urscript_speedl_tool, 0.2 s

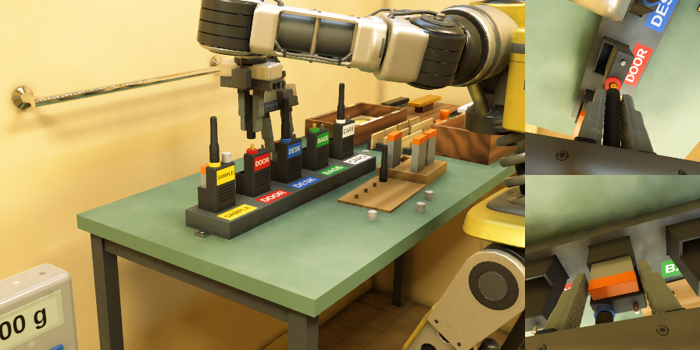R 36 367 1366, 15 98 -12, 64 0 77, 55. L -22 299 1250, 0 100 0, 87 0 -50, 17. Base. Camera 1276, 0 31 95, 100 0 0

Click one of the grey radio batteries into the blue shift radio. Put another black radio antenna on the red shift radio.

speedl(in_tool([0.000, 0.000, -0.001, 0.00, 0.00, 0.00]), a=5) # right
rq_move(111) # right
speedl(in_tool([0.000, 0.000, 0.000, 0.00, 0.00, 0.00]), a=5) # left
rq_move(254) # left
set_base([0.000, 0.000, 0.00])
